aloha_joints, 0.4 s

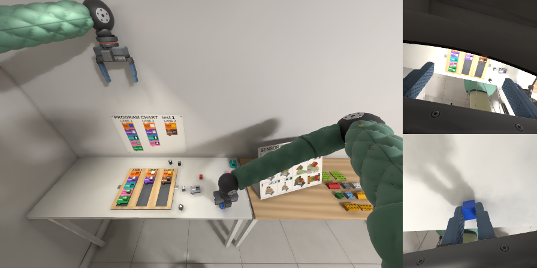R joints 85 37 -128 131 -123 63 -87, 459 -113 27, 0 0 -100, 17 -98 0, 19. L joints 121 55 -104 100 109 -98 44, 756 351 575, 0 0 -100, 0 -100 0, 110. Torso joints 751. Camera 150 2 761, 77 0 -63, 0 -100 0
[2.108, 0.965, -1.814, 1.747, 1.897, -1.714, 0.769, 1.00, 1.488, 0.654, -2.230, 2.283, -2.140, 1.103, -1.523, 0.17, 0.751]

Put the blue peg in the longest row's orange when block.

[2.108, 0.966, -1.814, 1.747, 1.897, -1.714, 0.769, 1.00, 1.541, 0.656, -2.213, 2.321, -2.085, 1.122, -1.520, 0.00, 0.751]
